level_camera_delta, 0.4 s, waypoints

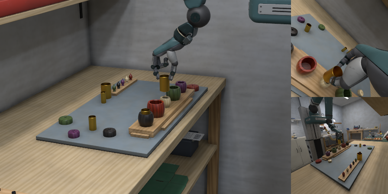R 54 470 1577, 0 100 -1, -92 1 39, 17, tips 15 25 124, 15 69 125, 6 45 63. Base. Camera 623, -1 33 95, 100 2 0

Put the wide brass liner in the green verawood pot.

R535506599501529500485t500510498i501490498m500500500 B500500500
